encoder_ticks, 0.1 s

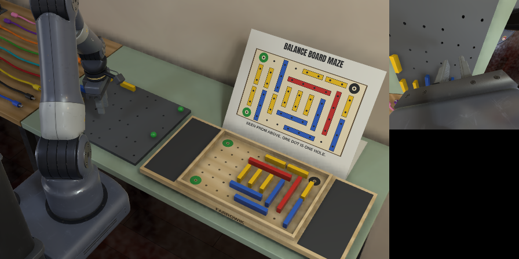R joints -31 34 104 -1 43 97, 386 197 89, 0 -1 -100, -91 -41 1, 26. Torso joints 525. Base. Camera -458 -754 1130, 60 42 -68, 56 -83 -2
1691,2430,3229,2042,2539,3155,26,525,0,0,2048

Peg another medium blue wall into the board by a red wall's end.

1617,2464,3165,2044,2570,3307,26,525,0,0,2048
